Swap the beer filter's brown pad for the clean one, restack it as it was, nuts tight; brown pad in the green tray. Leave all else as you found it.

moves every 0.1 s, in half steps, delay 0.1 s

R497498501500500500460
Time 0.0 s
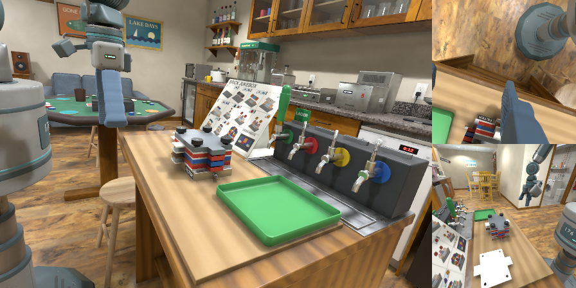C518 R445536364499600500445500583090e395392378

R508496509500514500460
R528496519501536498460
R549496532501560498460
R562496542500580500478
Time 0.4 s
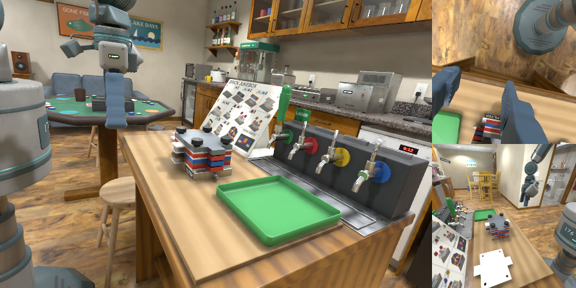C518 R451536368500600500467500594048e398393380

R573494550500590500500
R576494551501594498500
R579496550501594498500
R579496548501594498500
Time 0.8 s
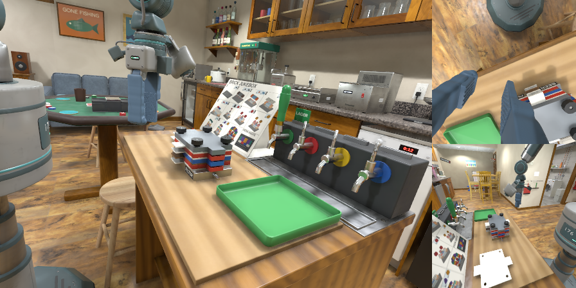C518 R466535377499600500526500597042e404397384

R581494544501592498500
R581494542501592498500
R582494540501594498500
R582494540501594496500
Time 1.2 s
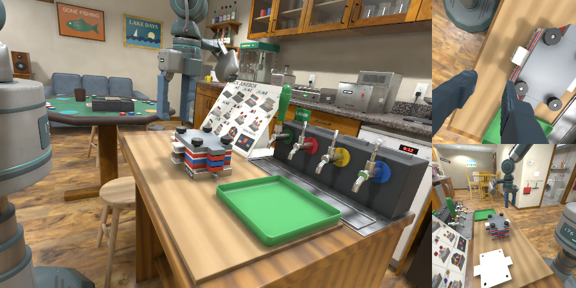C518 R486535388499600500587501550042e416406390

R580494538501594496500
R579494535501594498500
R578496533501592498500
R577496530501592498500
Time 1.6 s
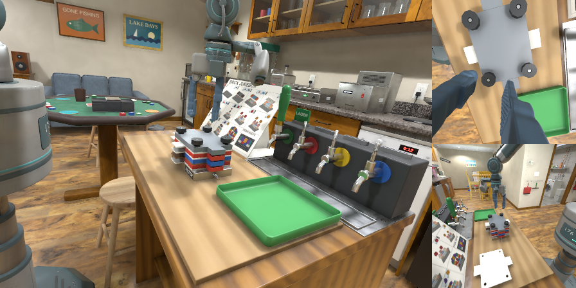C518 R504534395499600500598501483042e426415393

R563494526501582498500
R547494519501564498500
R526496512501538498500
R509496505
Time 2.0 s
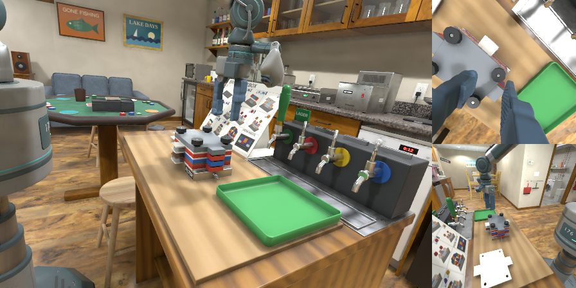C518 R515534399500600500580500441042e431422395

hold
R496496501500500500500
hold
R497498501
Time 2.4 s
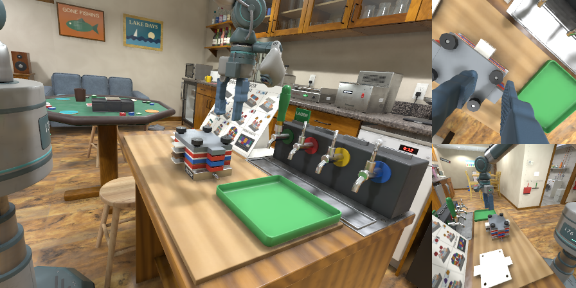C518 R515534400500600500579500438042e431423395

R496508499
R495526494
R496544492498498499500
R498554493
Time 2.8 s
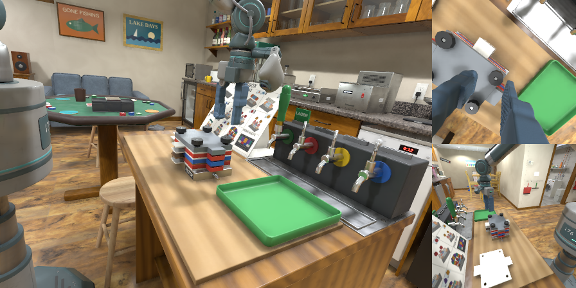C518 R515539399500600500579500439042e433426395

R495552496
R496544499501500498500
R496530501
R492516504
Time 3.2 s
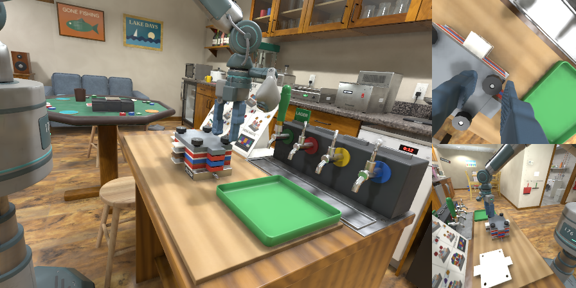C518 R515549398500600500579500439042e436430395

R492504504
hold
hold
R496498501500500500460
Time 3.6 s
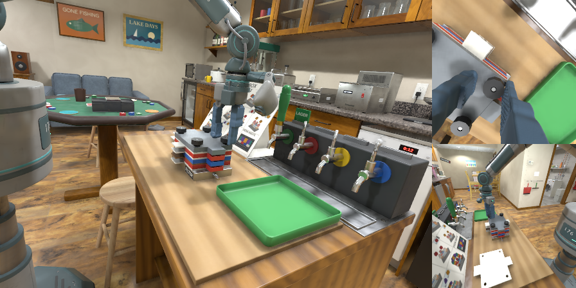C518 R514550399500600500579500439042e436430395

R496498501500500500460
R497496501500500500460
hold
hold
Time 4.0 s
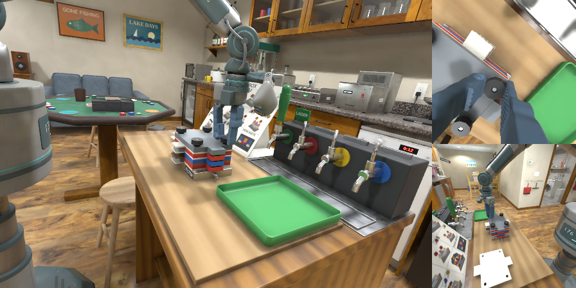C518 R514551399500600500579500439028e436430395

hold
R501496504500460500500
R503496509500418500500
R502496513500394500500
R499496516500386500500
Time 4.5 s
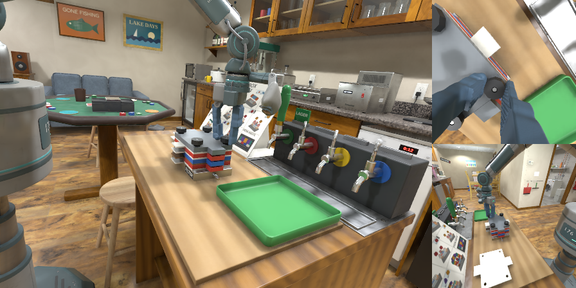C518 R515551400500600500593500464028e436431396

R495496515498380499500
R493496517498380499500
R490496514500380500500
R486496512499380502500
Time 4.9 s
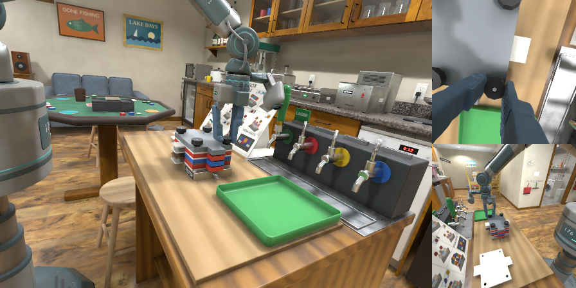C518 R514551403501600500581500558028e436430398

R482496509499380502500
R481496507497380501500
R480496502497380501500
R480496498497380501500
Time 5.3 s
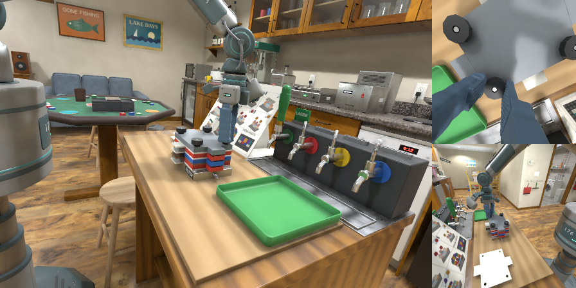C518 R512550405501600500516500599028e435429398

R481496494497380501500
R481496492497380501500
R485496489498380499500
R488496486496380499500
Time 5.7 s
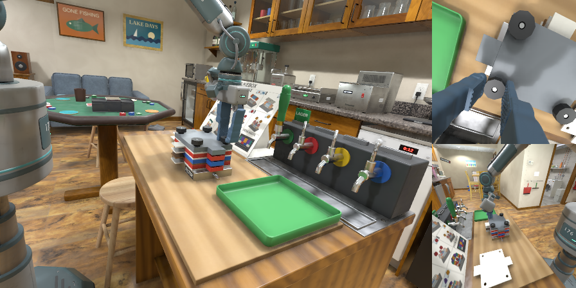C518 R509550404500600501433499574028e434427398

R490496484496380499500
R495496484496382499500
R497496482496382499500
R501496484497380497500
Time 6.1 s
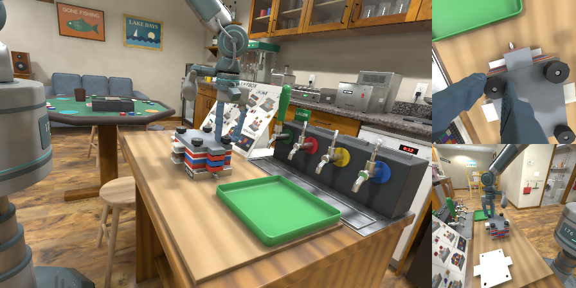C518 R508550401499600501401499483028e433426396

R505496485497380497500
R508496488497382497500
R509496490499394497500
R509496492499414497513
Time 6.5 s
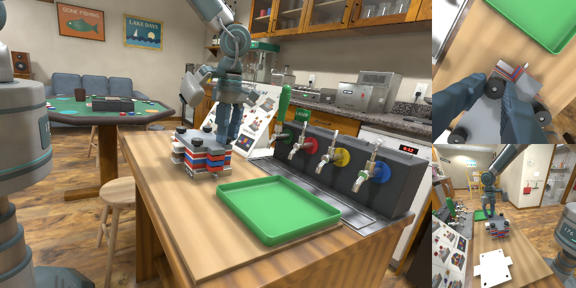C518 R509550398499600500450500413028e434427395

R504496495499450497500
R501496498499482497500
hold
hold
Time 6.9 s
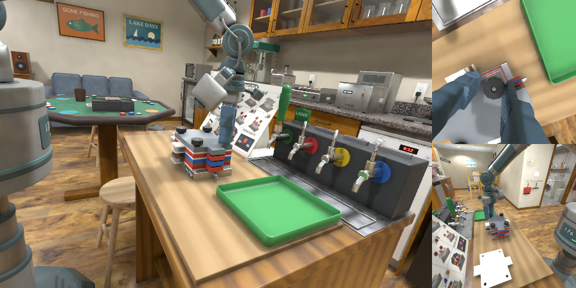C518 R510550397499600500480500402042e434428395

hold
hold
hold
R496494501
R494494500
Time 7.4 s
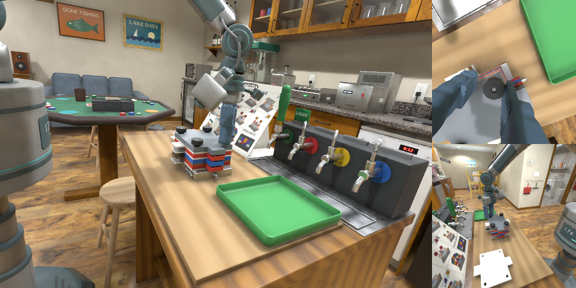C518 R510550397500600499480499402042e434428395

R496494501
hold
hold
R494498498501510498500
R493498496501526498500
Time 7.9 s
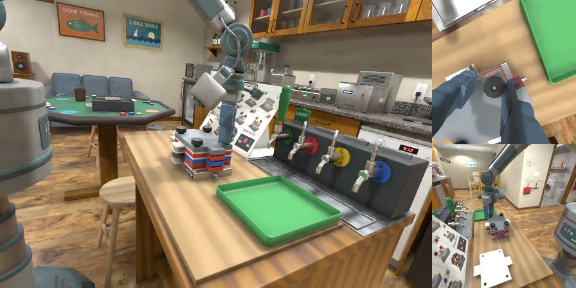C518 R510550397500600499480499402042e434427395

R487498500500564500500
R483498507500600500500
R483496514500616500500
R485496514502620501500
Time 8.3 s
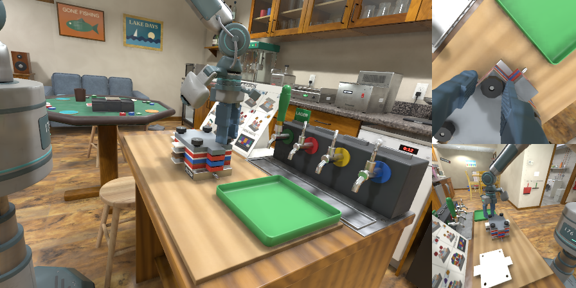C518 R508550398500600499439500421042e433426395

R488498517502620501500
R494498519501620498500
R498496520501620498500
R500496519502620501500
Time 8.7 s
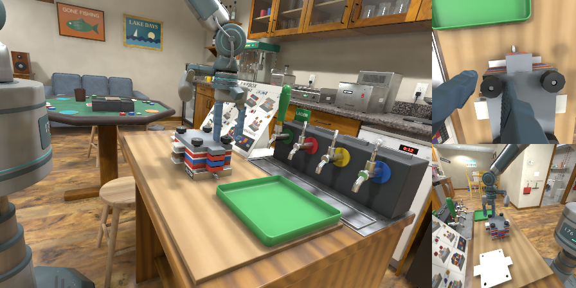C518 R506550401500600499400500498042e432425397

R505498516502620501500
R510498516503620499500
R512498514501620498500
R516496509501620498500
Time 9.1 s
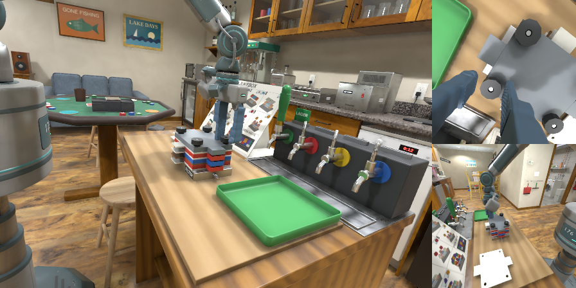C518 R508550405500600500445500583042e434427399

R516496503500620500500
R515496498503620499500
R516498495501620498500
R515496492501620498500
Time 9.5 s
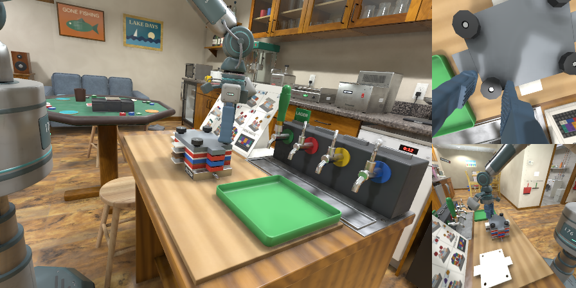C518 R512550406500600500531500595042e435430399

R512496489501620498500
R509496486501620498500
R505498483500620500500
R501498484500614500500
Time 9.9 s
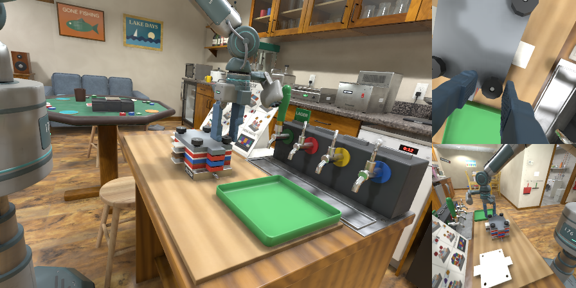C518 R515550403500600500594500535042e437431397

R498496487501586498500
R496496492501554498500
R492496498500526500500
R491498501500508500460
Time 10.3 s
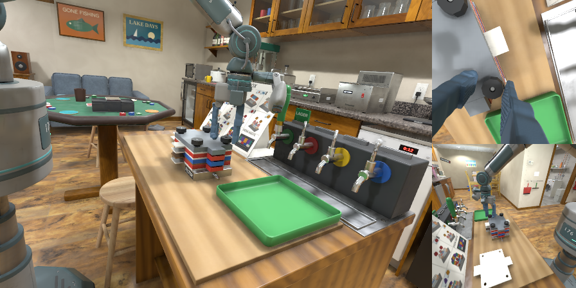C518 R515550400500600500598500480042e436431396

hold
R496496501
hold
R496496501499492502500
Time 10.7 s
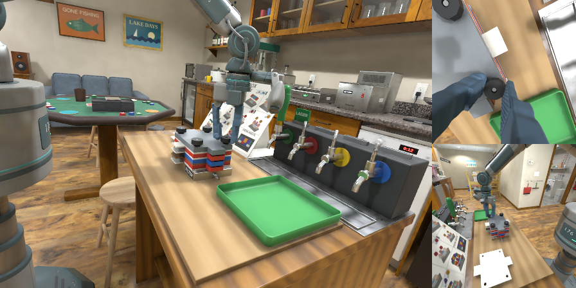C518 R515550400501600500598499478029e436430396

R496496505497460501500
R495496511497422501500
R494496513499396502500
R491496514499384502500
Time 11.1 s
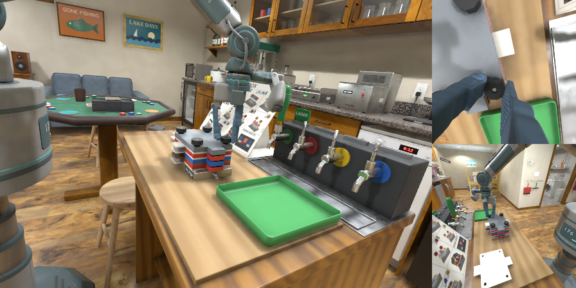C518 R515550402501600499600499508028e436430397

R488496513499380502500
R486496512499380502500
R482496509497380501500
R481496507497380501500
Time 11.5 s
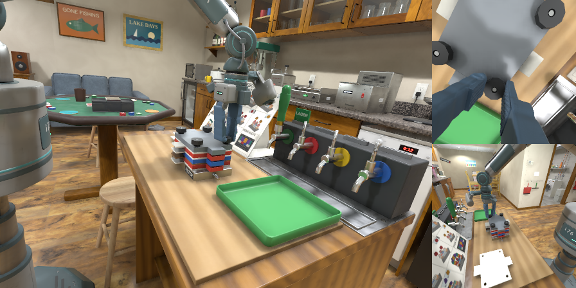C518 R513550404501600500548499588028e435429398

R480496502497380501500
R481496500497380501500
R482496497497380501500
R483496495496380499500
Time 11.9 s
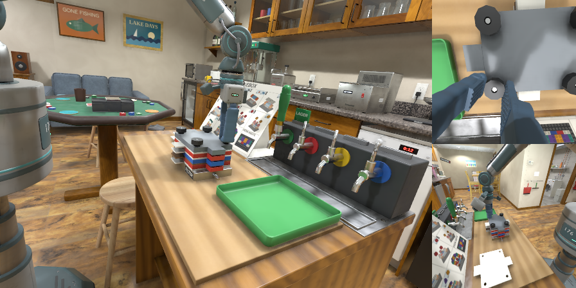C518 R510550405500600501472499596028e434427398

R484496491496380499500
R486496490496380499500
R490496486496380499500
R493496487496380499500
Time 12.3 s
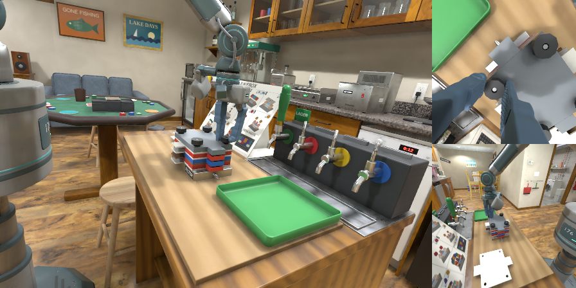C518 R508550402500600501408500538028e433425397

R496496486496380499500
R500496487496380499500
R502496488497380497500
R505496491499382497500
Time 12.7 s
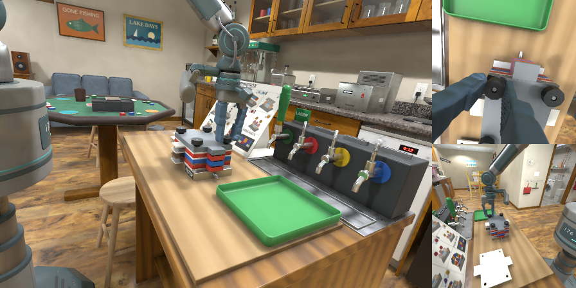C518 R508550399499600501418500443028e433426395

R506496494499392497500
R503496497499412497513
R501496498499448497500
hold
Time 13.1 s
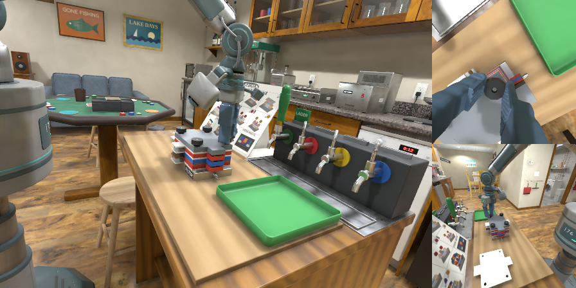C518 R510550398500600500471500404028e434427395

hold
hold
R500498500500500500500
hold
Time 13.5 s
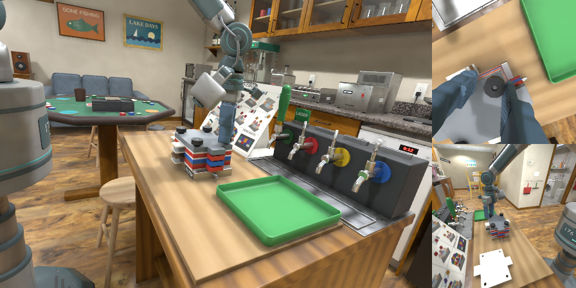C518 R510550398500600500479500402042e434427395

hold
hold
R494498498500510500500
R491498495500526500500
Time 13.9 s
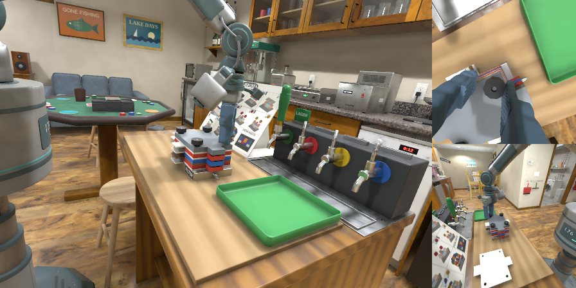C518 R510550397500600500477500403042e434427395

R485498500501564498500
R483496507501600498500
R483496514500616500500
R485498516502620501500
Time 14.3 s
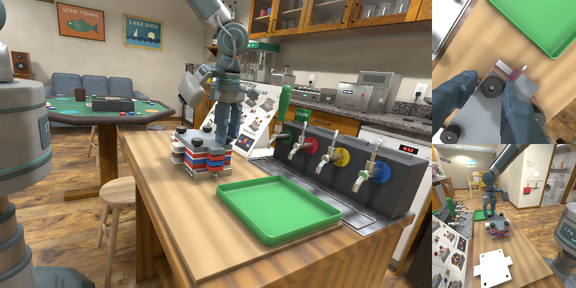C518 R507550398501600500423500436042e433425395

R488498517502620501500
R494496519500620500500
R498496520500620500500
R502498520502620501500
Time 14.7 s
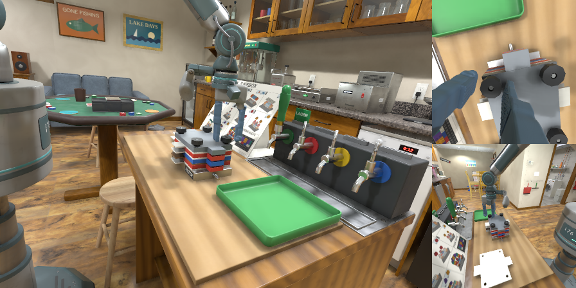C518 R506550402500600499400500509042e432425397

R505498516503620499500
R510498516501620498500
R513496512501620498500
R514496509503620499500
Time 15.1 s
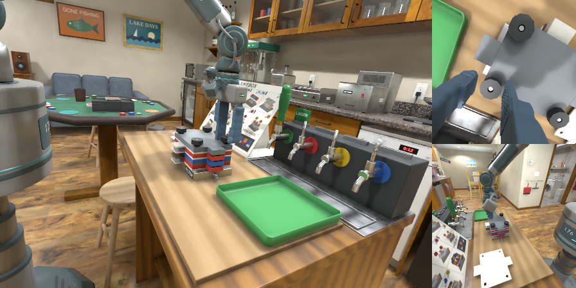C518 R509550406500600499454501589042e434427399

R516496503503620499500
R517496499500620500500
R516498497500620500500
R515498492501620498500
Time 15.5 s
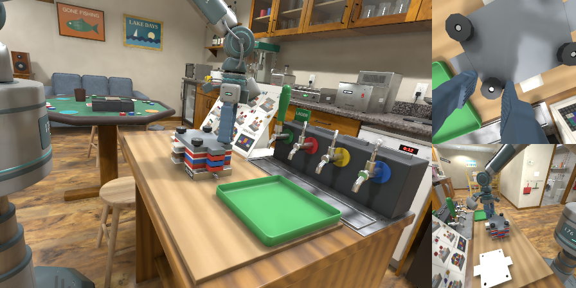C518 R513550406500600500531501595042e435429399

R510496486501620498500
R509496486501620498500
R505496485501620498500
R501496484500614500500
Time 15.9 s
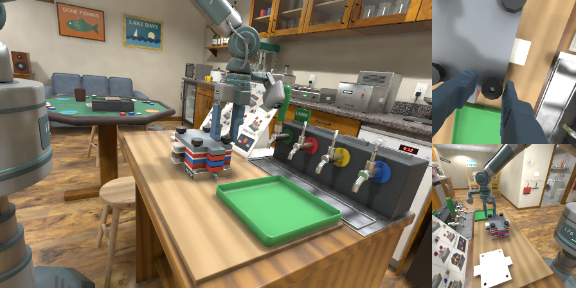C518 R515550403500600500594500535042e436431398

R498496485500588500500
R497498491500556500500
R492498498498526499500
R491496501498506499460
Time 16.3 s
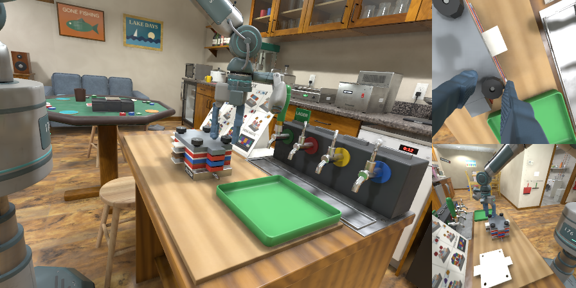C518 R515550400500600500598500478042e437431396

hold
hold
hold
R496498501500494500500
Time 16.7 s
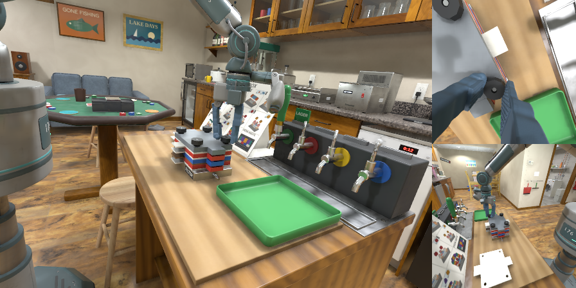C518 R515550400500600499598500478028e436431396

R496498505500460500500
R496498511500422500500
R493498515500396500500
R491498514500384500500
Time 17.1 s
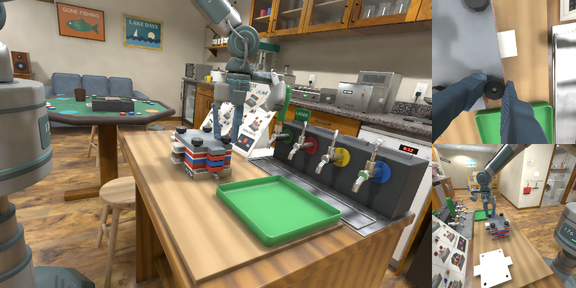C518 R515550402501600500598499517028e436430397

R488498513499380502500
R486498512497380501500
R482498509498380499500
R481498507497380501500
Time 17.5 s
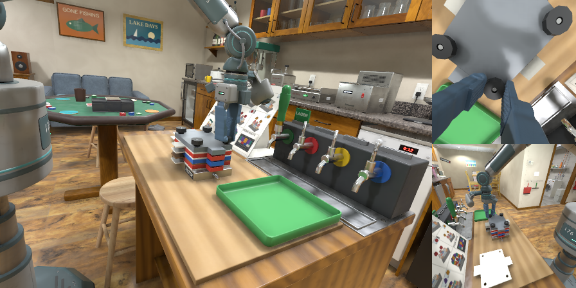C518 R513550404501600500548500588028e435429398

R480498502497380501500
R481498500497380501500
R482498497497380501500
R483498495497380501500
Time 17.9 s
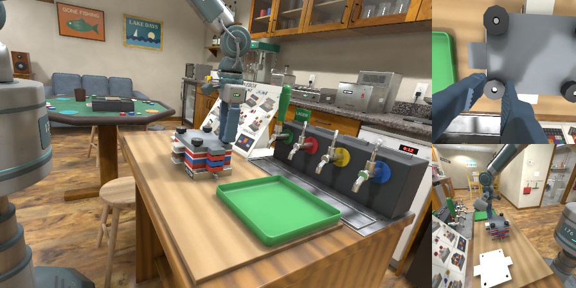C518 R509550404500600501452499587028e434427398

R484498491496380499500
R486496490496380499500
R490496486496380499500
R493496487496380499500
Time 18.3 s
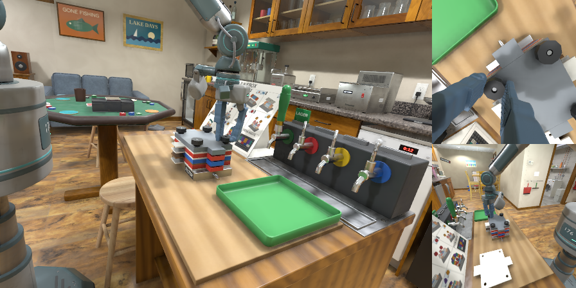C518 R508550402500600501401500517028e433425396

R496496486496380499500
R500496487496380499500
R502496488497380497500
R505496491499382497500
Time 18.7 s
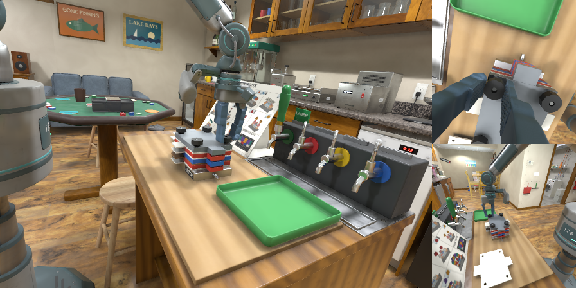C518 R509550399500600500425500434028e433426395

R506496494499392497500
R506496495499410497513
R501496498499448497500
R496496499499482497500
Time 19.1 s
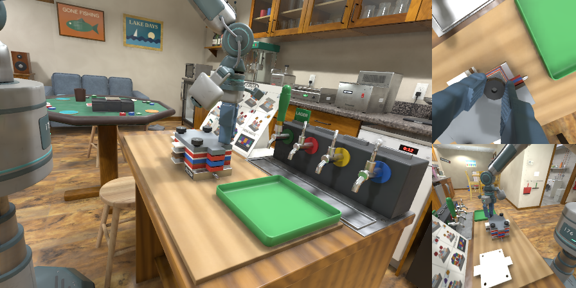C518 R510550398500600500479500402030e434427395

R496496501
hold
hold
R500498500500500500500
hold
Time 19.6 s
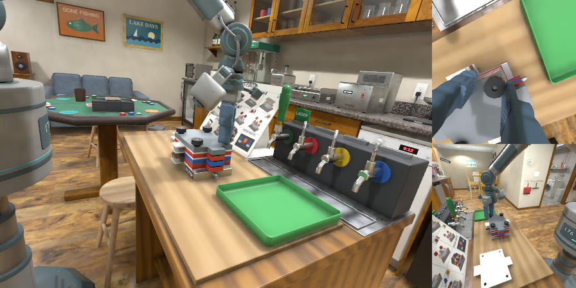C518 R510550398500600500480500402042e434427395

R496498499500506500500
R493496496500516500500
R489496496500542500500
R484496503500582500500
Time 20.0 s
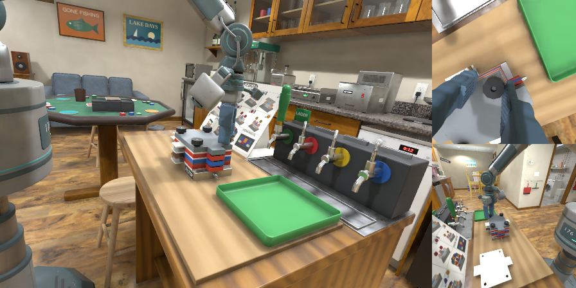C518 R510550397500600500471500404042e434426394

R482498509501610498500
R485498514501620498500
R486498517502620501500
R492496520502620501500
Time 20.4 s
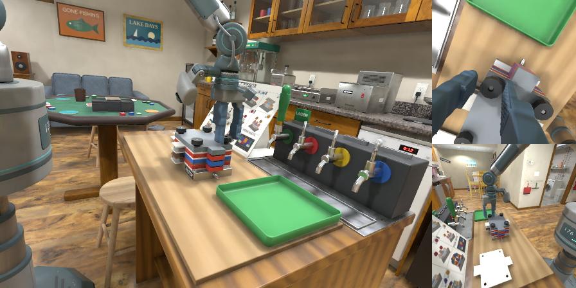C518 R507550399501600500411500455042e433425396

R496496520502620501500
R500496519500620500500
R505498518500620500500
R507498517503620499500
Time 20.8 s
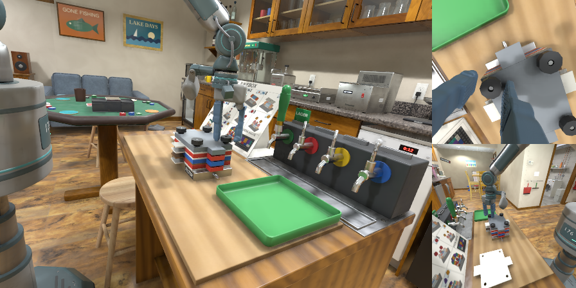C518 R507550403500600499409500541042e433425398

R510498514503620499500
R514496510501620498500
R517496507500620500500
R516496503500620500500
